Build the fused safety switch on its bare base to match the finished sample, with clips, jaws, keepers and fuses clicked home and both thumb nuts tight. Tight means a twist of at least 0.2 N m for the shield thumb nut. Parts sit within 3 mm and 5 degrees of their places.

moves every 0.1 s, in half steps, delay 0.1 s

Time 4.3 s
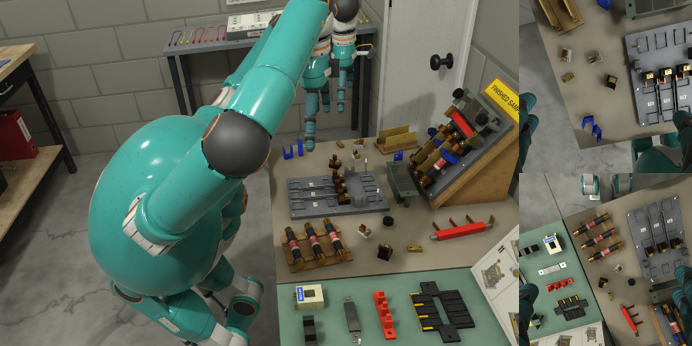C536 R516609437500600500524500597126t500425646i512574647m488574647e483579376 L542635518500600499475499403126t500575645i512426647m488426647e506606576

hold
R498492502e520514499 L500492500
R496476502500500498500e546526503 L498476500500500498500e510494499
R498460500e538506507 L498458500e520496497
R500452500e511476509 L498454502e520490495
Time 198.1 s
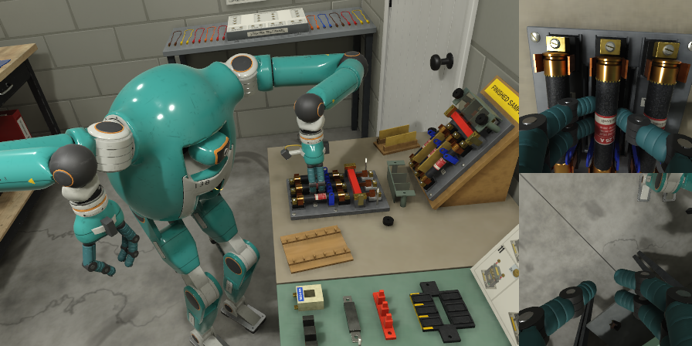C536 R414651392500600500562500578016t500483645i512516646m488516647e342602410 L519683480504600492498508600014t500516645i512485646m488485646e553631549

Lt500502500i500497500m500497500
Lm500498500
hold
L499498498m500498500
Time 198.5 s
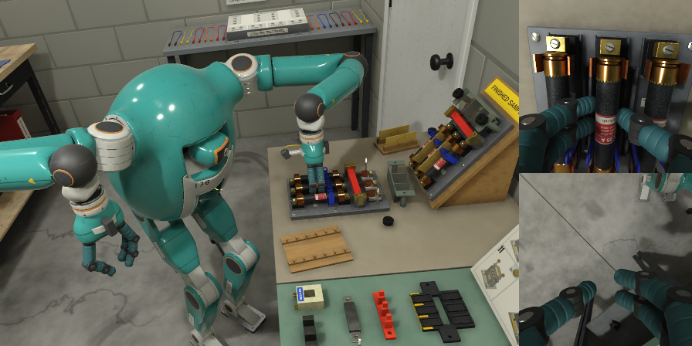C536 R414651392500600500562500578016t500483645i512516646m488516647e342602410 L519683480504600492498508600017t500519645i512485646m488484646e553631549

L499492498i500497500
L499492498t500496501i500498501m500499501
L500494500t500494498i500504499m500505499
Lt500479490i500517494m500517494
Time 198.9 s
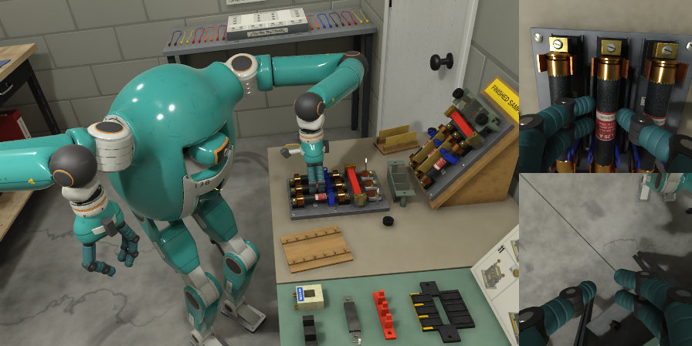C536 R414651392500600500562500578016t500483645i512516646m488516647e341602410 L519682480504600492498508600020t500519645i512482646m488482646e553630549

Lt500467480i500527487m500527487
Lt500465477i500529485m500529485
Lt500465477i500529485m500529485
L499502498i500529485
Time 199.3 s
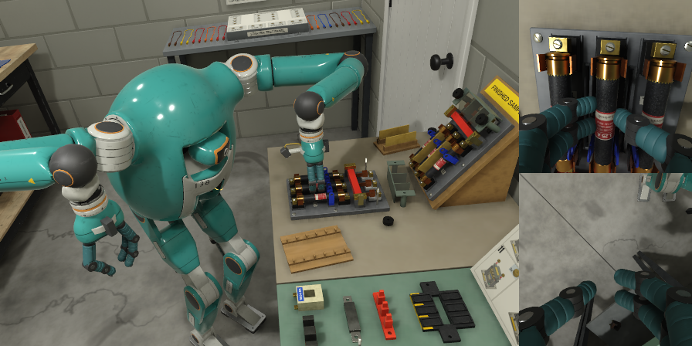C536 R414651392500600500562500578016t500483645i512516646m488516647e342602410 L519682480504600493498508600013t500515644i512485646m488485646e553630549

L499508498t500466478
L499512498
L499516498
L499520498
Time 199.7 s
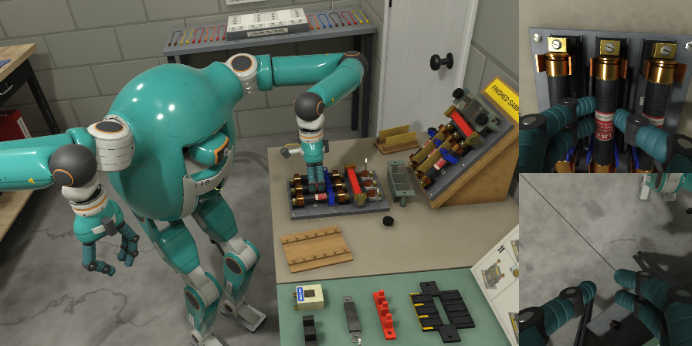C536 R414650392501600500562500578016t500483645i512516646m488516647e341602410 L519682480504600492498508600012t500515644i512485645m488485646e553630549

L499524498
L501526497
L501528497
L499528498503500501500
hold
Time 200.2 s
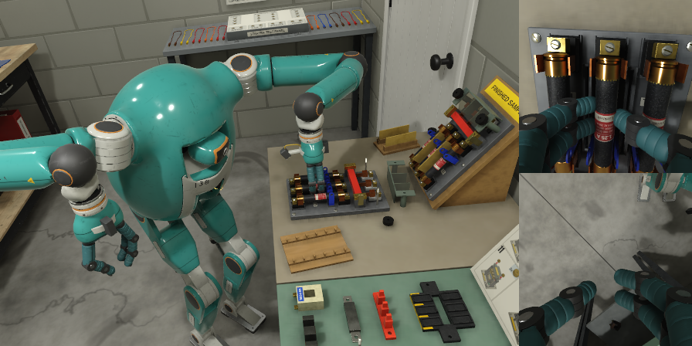C536 R413651392501600500562500578016t500483645i512516646m488516647e342602410 L519683480504600492498508600012t500515643i512485645m488485645e553631549

hold
hold
L501516497t500482492i500516494m500516494
L501508497t500500501i500501500m500501500
L501504497t500501500i500499500m500499500
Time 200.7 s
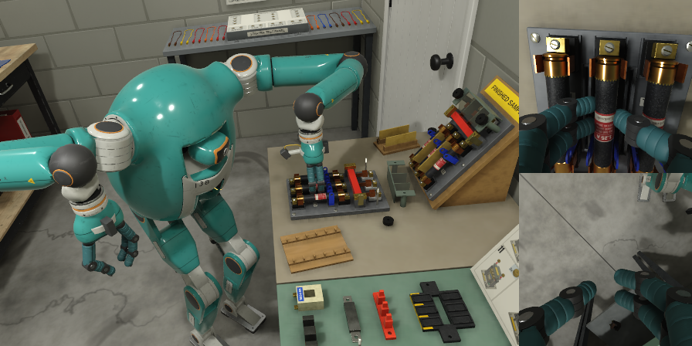C536 R414651392500600500562500578016t500483645i512516646m488516647e342602410 L519683480504600493498507600013t500515643i512485646m488485646e553631549

L499500498
L500500500
L500502500
L500506500t500497499
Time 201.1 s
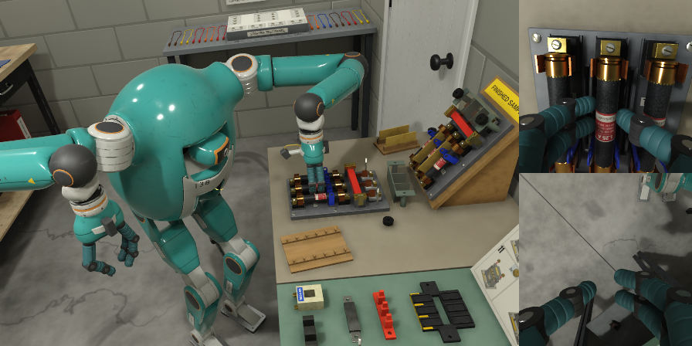C536 R414650392501600500562500578016t500483645i512516646m488516647e341602410 L519683480504600493498507600018t500518643i512484646m488483646e553631549

L500508500t500497499
Lt500497499m500501500
Lt500496499
hold
Lt500501501
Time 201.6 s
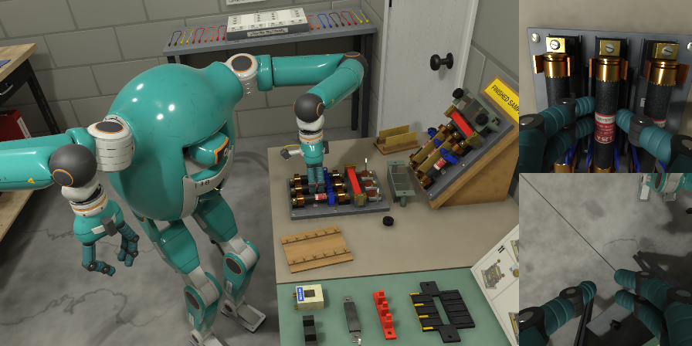C536 R414650392501600500562500578016t500483645i512516646m488516647e341602410 L519683480504600492498508600017t500517643i512484646m488483646e553631549

Lt500498500i500504499m500505499
Lt500494498i500506498m500507497
Lt500493498m500506498
L500504500t500492498i500505499m500506498
L500500500
hold
Lt500492497i500506498m500507498
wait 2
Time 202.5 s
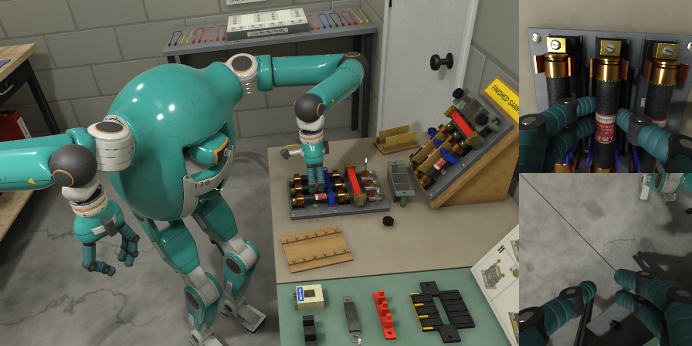C536 R414651392501600500562500578016t500483645i512516646m488516647e342602410 L519683480504600493498507600015t500517644i512485646m488485646e553631549

L500498500
L500496500
hold
hold
Lt500496498i500503499m500503499
Lt500499500i500501500m500501500
Lt500501500i500498500m500498500
Lt500502500i500497500m500497500
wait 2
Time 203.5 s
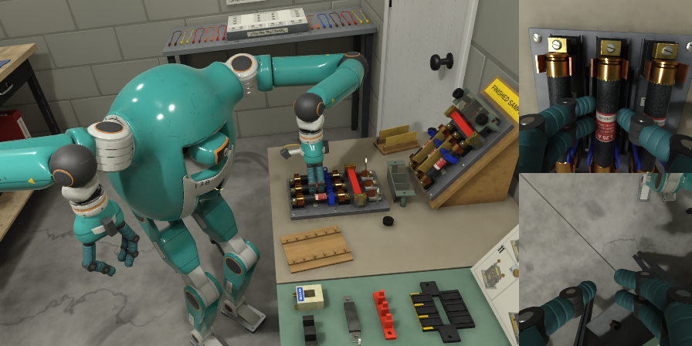C536 R414650392501600500562500578016t500483645i512516646m488516647e341602410 L519682480504600493498507600019t500519645i512483646m488483646e553630549

L500490500
L500470500i500498500m500498500
L507454506t500497501i500503501m500503500
L517450514500498500500m500503500
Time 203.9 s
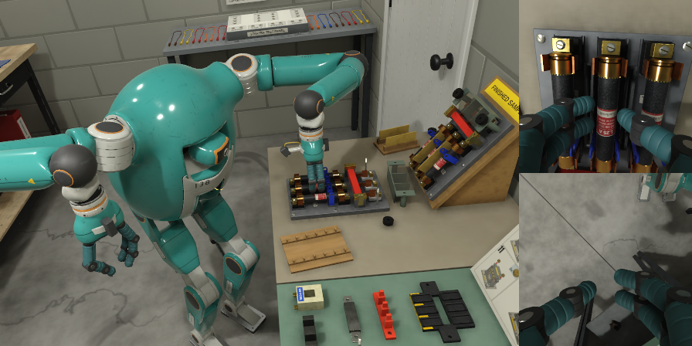C536 R414651392500600500562500578016t500483645i512516646m488516647e341602410 L519679480504600493498507600022t500520644i512482646m488482646e553629549

L539456533500496500500t500499501i500500501m500500501
L567472558501494502500t500492497i500507498m500507498e494468587
L586486576501494502500t500499500i500501500m500501500e487470615
L593492584501492502500e478474619
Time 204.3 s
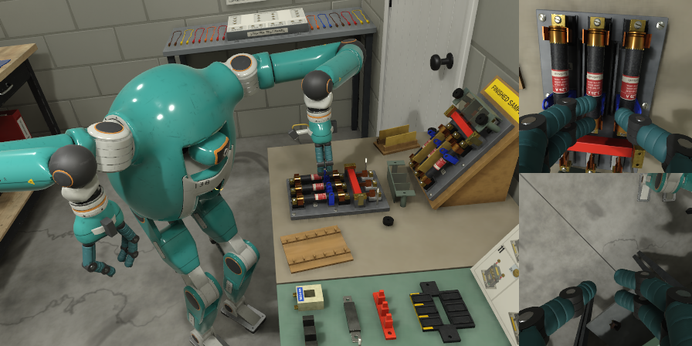C536 R414651392501600500562500578016t500483645i512516646m488516647e341602410 L524671485504600493496507600017t500518645i512483647m488483647e553623560

L597496587501492502500e468472612
L598498586503492501500i500499500e464470597
L598498586503492501500
L597500587501492502500
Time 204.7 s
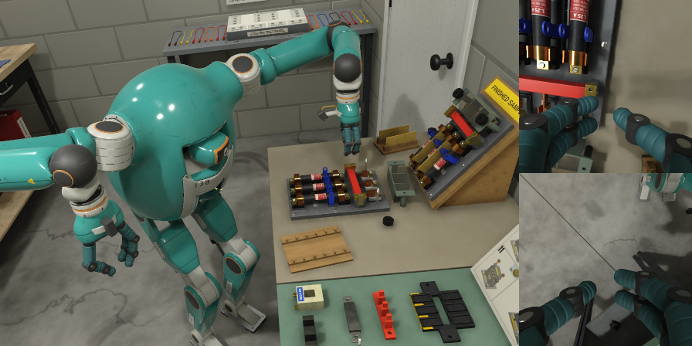C536 R414651392501600500562500578016t500483645i512516646m488516647e341602410 L545669504503600493490507599014t500516645i512485647m488485646e547616584

L598502586500492500500
L598504586502492499500
L596506585503492501500
L592508582501492502500
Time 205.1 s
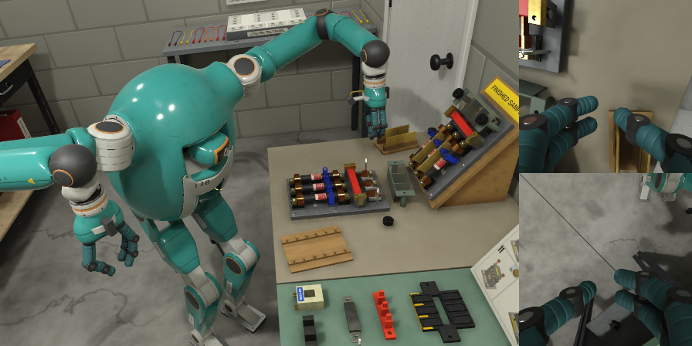C536 R414651392501600500562500578016t500483645i512516646m488516647e341602410 L568669525502600494483506598015t500516645i512485647m488485647e539611597

L578510569500494500500
L554510549502496499500
L529508527
L511504510
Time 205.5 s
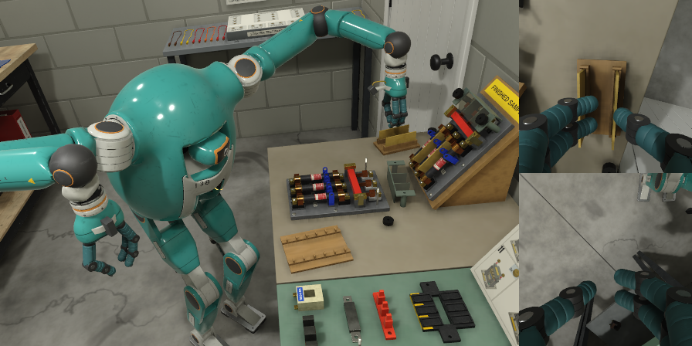C536 R414651392501600500562500578016t500483645i512516646m488516647e341602410 L584671539501600494479506598015t500516645i512485647m488485647e536610600

hold
hold
hold
hold
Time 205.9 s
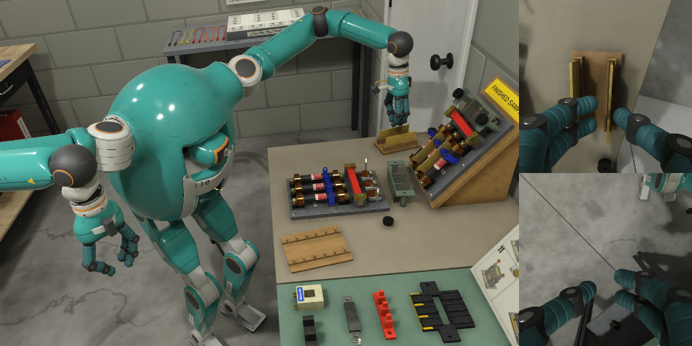C536 R414651392501600500562500578016t500483645i512516646m488516647e341602410 L586672541501600495478505597015t500516645i512485647m488485647e536610600

hold
L501500497
hold
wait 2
L497510503500498500500
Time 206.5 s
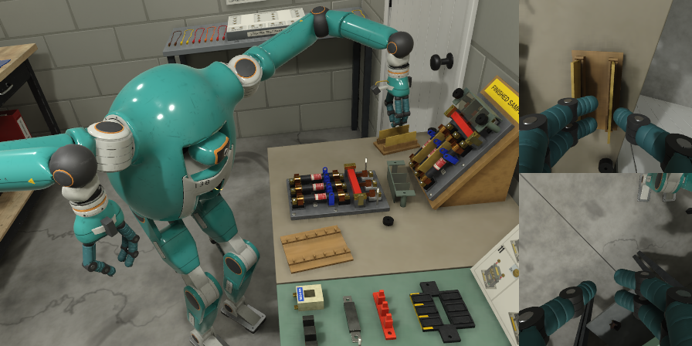C536 R414651392500600500562500578016t500483645i512516646m488516647e341602410 L586672541501600495478505597015t500516645i512485647m488485647e536610600

L496522506
L498532505
L499534503
L500526500
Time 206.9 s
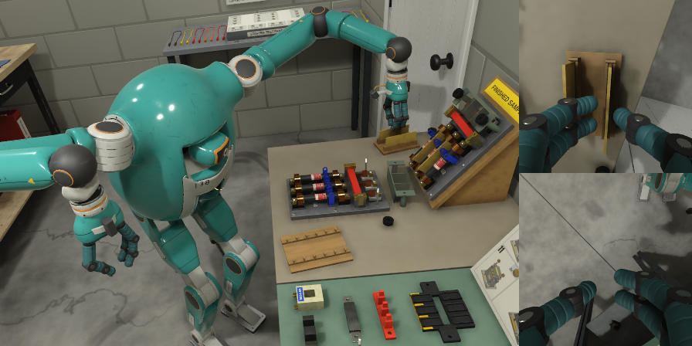C536 R414651392501600500562500578016t500483645i512516646m488516647e341602410 L586677541501600495477505597015t500516645i512485647m488485647e536610600

L500516500
hold
hold
Lt500496500i500504500m500504500
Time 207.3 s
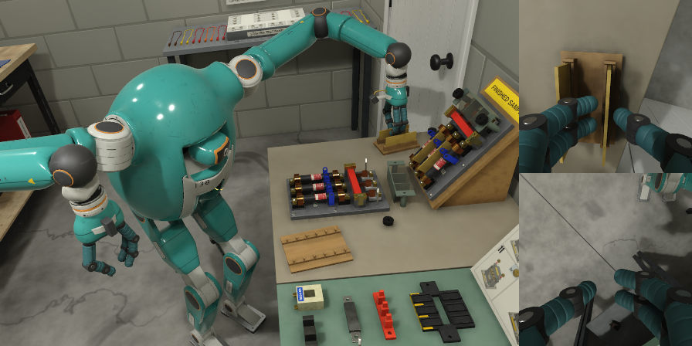C536 R414651392500600500562500578016t500483645i512516646m488516647e341602410 L586680541501600495477505597015t500516645i512485647m488485647e536611600

Lt500495500i500505500m500505500
Lt500495500i500505500m500505500
Lt500495500i500505500m500505500
Lt500495500i500505500m500505500
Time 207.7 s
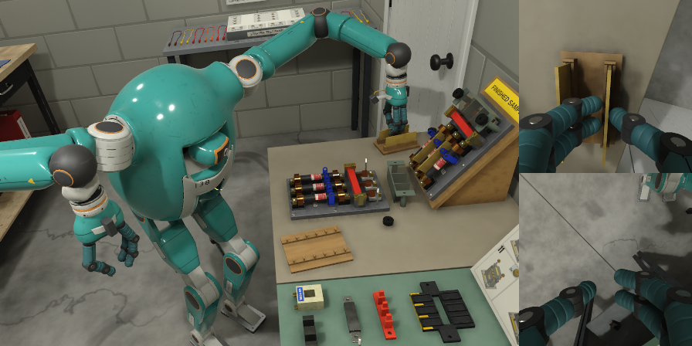C536 R414651392500600500562500578016t500483645i512516646m488516647e341602410 L586680541501600495477505597005t500512645i512489647m488489647e536611600

Lt500495500i500505500m500505500
Lt500499500i500501500m500501500
Lt500496498i500503498m500503498
Lt500494496i500505497m500505497
hold
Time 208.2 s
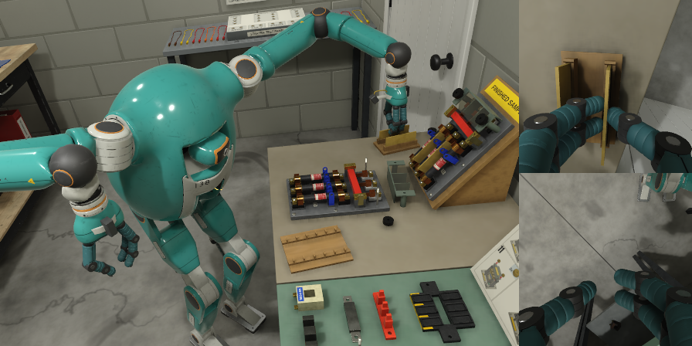C536 R414651392501600500562500578016t500483645i512516646m488516647e341602410 L586679541501600495477505597000t500509646i512492647m488492647e536611600

Lt500493497i500505498m500505498
L499498498
L500482500
L497462497
L485442487
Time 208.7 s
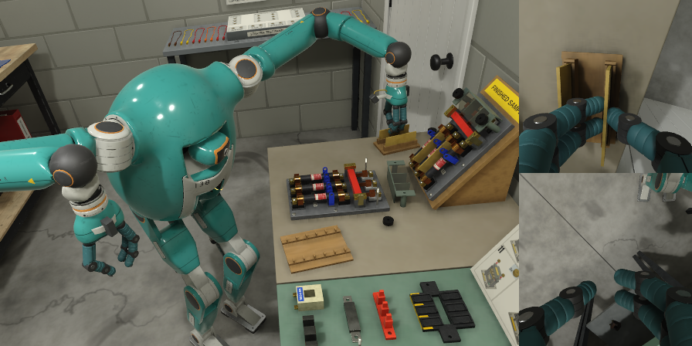C536 R414651392500600500562500578016t500483645i512516646m488516647e341602410 L586678541501600495477505597000t500508645i512492646m488492646e536611600

L466432473500504500500
L442438451500506500500
L421454434500506500500
L408472424499508503500
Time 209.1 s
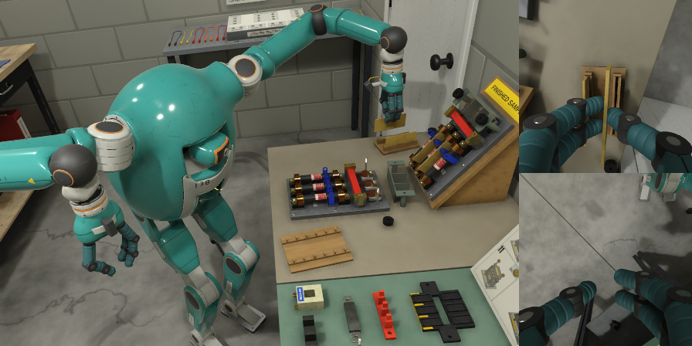C536 R414651392500600500562500578016t500483645i512516646m488516647e342602410 L579665535502600495480505598000t500508645i512492646m488492646e536609600

L405484422499510503500e522508471
L405492422500508500500
L407494421500508500500
L407500423499508503500
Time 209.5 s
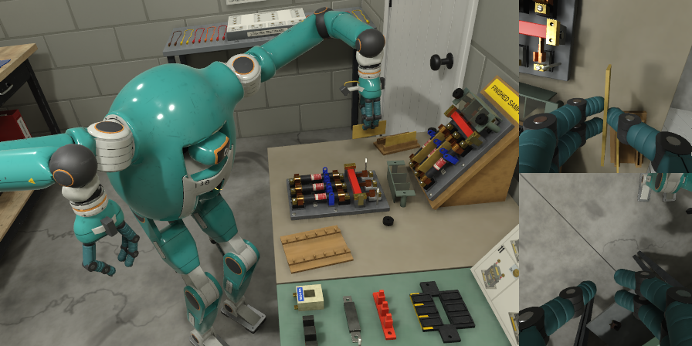C536 R414650392500600500562500578016t500483645i512516646m488516647e342602410 L559661519501600495486506599000t500508645i512492646m488492646e540611594

L407504423499508503500
L405506422498510501500e537520414
L406510423500510500500
L411512425500508500500
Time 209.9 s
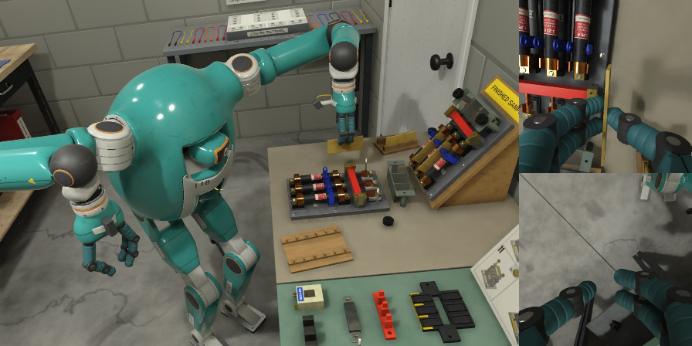C536 R414651392500600500562500578016t500483645i512516646m488516647e342602410 L538661502501600494492506600000t500508645i512492646m488492646e549616578

L418514433499506503500
L439514450499504503500
L460512469498504501500
L481508486
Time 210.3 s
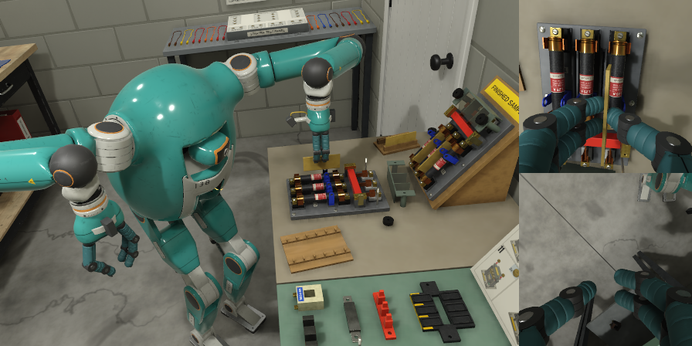C536 R414651392500600500562500578016t500483645i512516646m488516647e342602410 L521664488500600495497505600000t500508645i512492646m488492646e553620557

L494504496
hold
L502500499
L502502499
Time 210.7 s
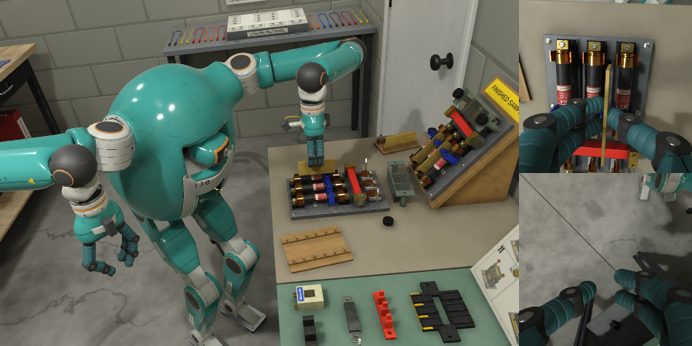C536 R414651392500600500562500578016t500483645i512516646m488516647e342602410 L519665486500600494498506600000t500508645i512492646m488492646e553621554

L500514500499500503500
L499528503497500503500
L501540502498500505500
L503544501499500507500
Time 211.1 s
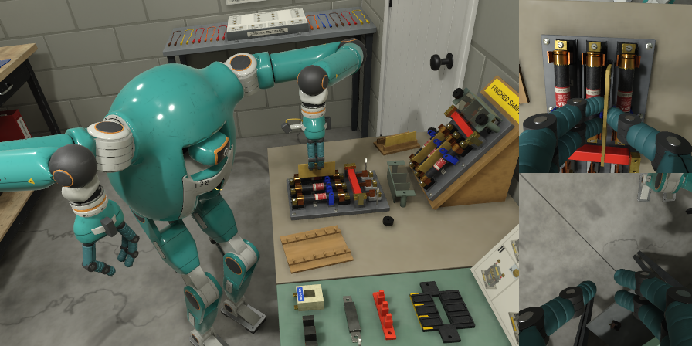C536 R414651392501600500562500578016t500483645i512516646m488516647e341602410 L519668486499600493498507600000t500508645i512492646m488492646e553623555

L502536499
L502524499499500503500
L502514499
L507508501
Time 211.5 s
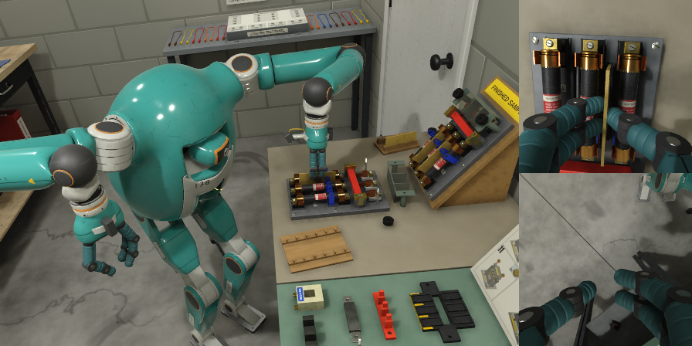C536 R414651392500600500562500578016t500483645i512516646m488516647e341602410 L519676486495600493498507600000t500508645i512492646m488492646e553627557

L504504500500500496500
L498506501501500493500
L496508500501500493500
L496508500499500494500
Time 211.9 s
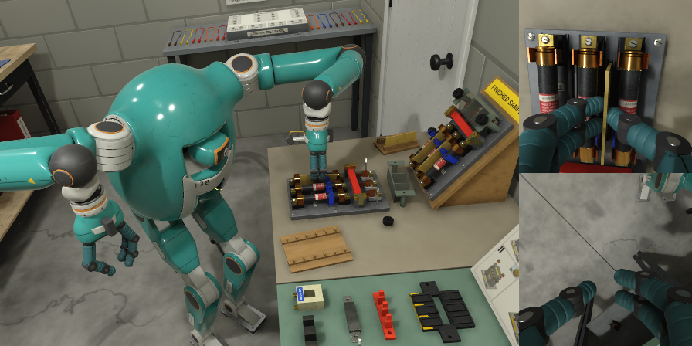C536 R414651392501600500562500578016t500483645i512516646m488516647e341602410 L520678486497600493498507600000t500508645i512492646m488492646e553628557

hold
hold
hold
Lt500497499i500503499m500503499
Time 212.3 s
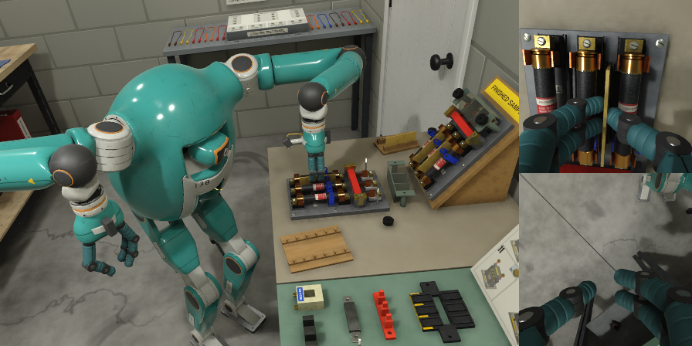C536 R414651392501600500562500578016t500483645i512516646m488516647e341602410 L519679486500600493498507600000t500508645i512492646m488492646e554628556

Lt500499500i500501500m500501500
Lt500502500i500498500m500498500
Lm500498500
hold
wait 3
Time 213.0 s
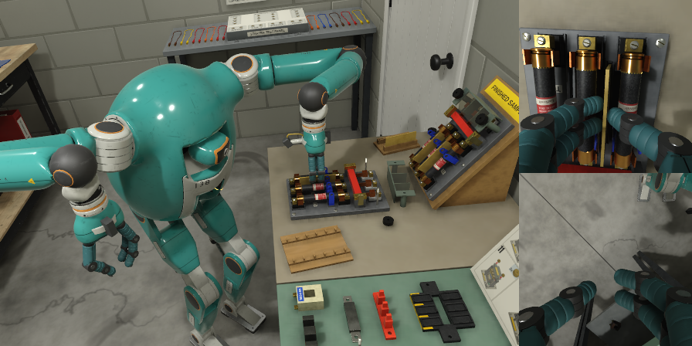C536 R414651392500600500562500578016t500483645i512516646m488516647e342602410 L519679486500600493498507600003t500510645i512490646m488490647e554628556

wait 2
L500496500
L500492500t500502500i500498500m500498500
L500486500t500503500
L500480500i500498500m500498500
L500476500
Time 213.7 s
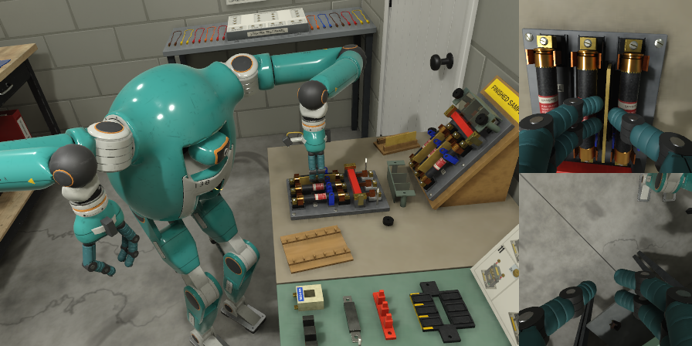C536 R414651392500600500562500578016t500483645i512516646m488516647e341602410 L519677486500600492498508600006t500512645i512489646m488489647e554627556

L503474501t500504500i500496500m500496500
L512474508
L527478517500498500500
L554484533502494499500e494478557
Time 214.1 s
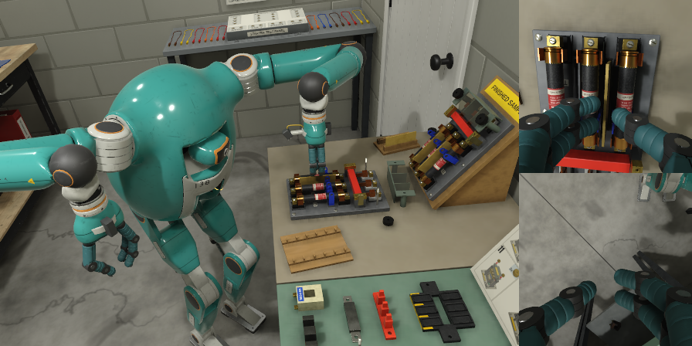C536 R414651392501600500562500578016t500483645i512516646m488516647e341602410 L520671486500600492498508600013t500516645i512486646m488486647e553625557

L578490549502492499500e488476577
L593492558500492500500e481476591
L599496562501492502500
L601498563502492499500
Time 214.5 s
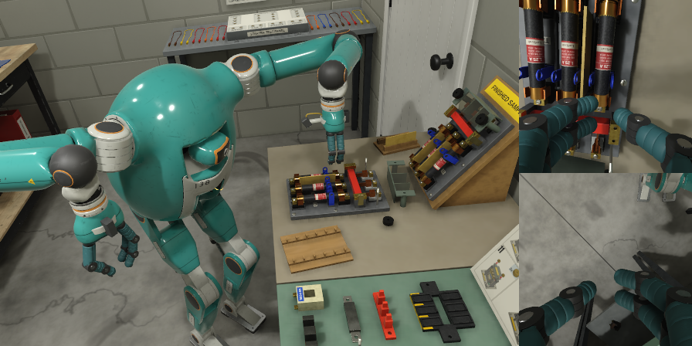C536 R414651392501600500562500578016t500483645i512516646m488516647e341602410 L535669496500600493493507600015t500517645i512485646m488485647e551620572

L602502565502492499500
L601500563502492499500
L601502563502492499500
L601504563502490499500
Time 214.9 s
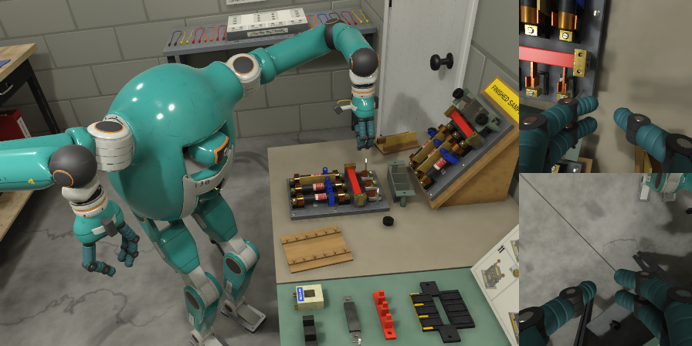C536 R414651392501600500562500578016t500483645i512516646m488516647e341602410 L555668508500600494488506599015t500517645i512485646m488485647e545616587

L602506565502490499500
L596508561502492499500
L585510555501494497500
L563512540501494497500
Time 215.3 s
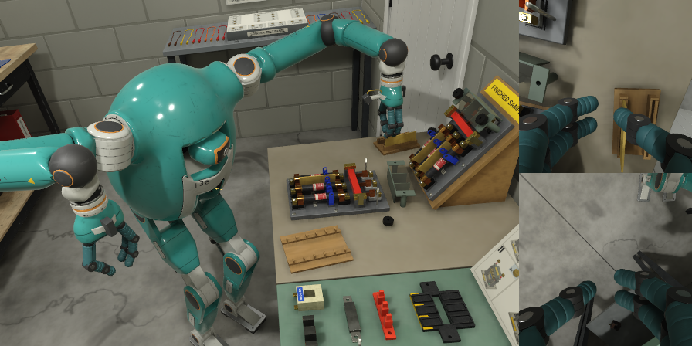C536 R414651392501600500562500578016t500483645i512516646m488516647e341602410 L579670524500600495480505598015t500517645i512485646m488485647e543615592

L542510525
L520506511
L506502504
hold
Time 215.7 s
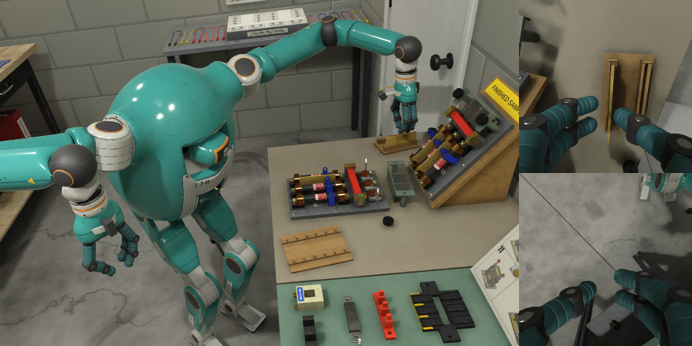C536 R414651392501600500562500578016t500483645i512516646m488516647e341602410 L589671530501600495478505597015t500517645i512485646m488485647e543616592

hold
L496510502
L494522502500498500500
L497532503
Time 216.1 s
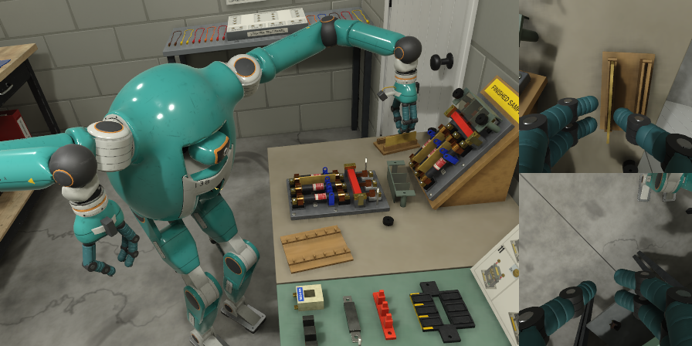C536 R414651392501600500562500578016t500483645i512516646m488516647e341602410 L589672530501600495478505597015t500517645i512485646m488485647e543616592

L499534503
L500526500e498498501
L500516500
hold
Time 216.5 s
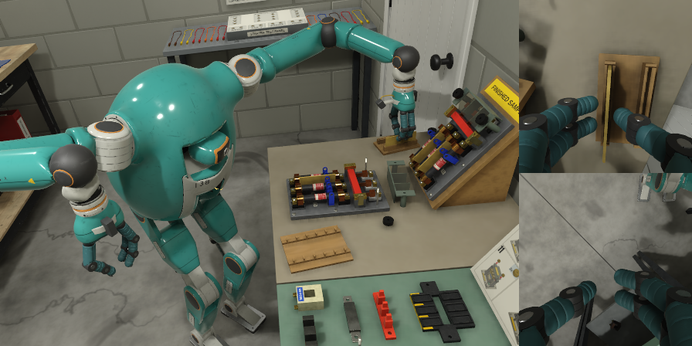C536 R414651392500600500562500578016t500483645i512516646m488516647e342602410 L588679531501600495477505597015t500517645i512485646m488485647e542617593

hold
L500500500t500496500i500504500m500504500
Li500505500m500505500
Lt500496500m500505500
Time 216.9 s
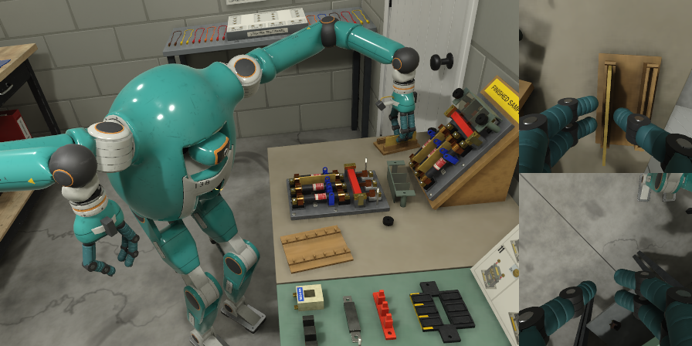C536 R414650392501600500562500578016t500483645i512516646m488516647e342602410 L588679531501600495477505597014t500516645i512485646m488485647e542617593

Lt500496500i500505500m500505500
Lt500496500i500505500m500505500
Lt500496500i500505500m500505500
Lt500495500i500505500m500505500
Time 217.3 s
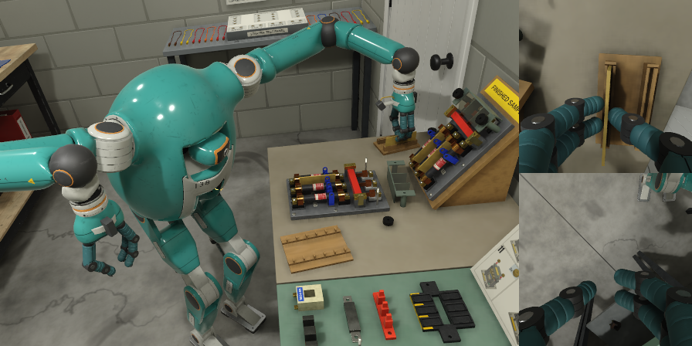C536 R414651392500600500562500578016t500483645i512516646m488516647e342602410 L588679531501600495477505597002t500511645i512491647m488491647e542617593

Lt500498499i500502499m500502499
Lt500495497i500504497m500504497
Lt500494496m500505497
Lt500493497i500505498
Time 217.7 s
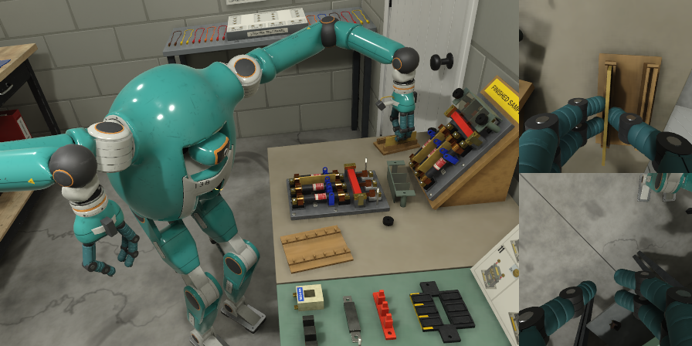C536 R414651392500600500562500578016t500483645i512516646m488516647e342602410 L588679531501600495477505597000t500510646i512493647m488493647e542617593

L500496500
L500482500
L497462497m500505498
L479446483500502500500
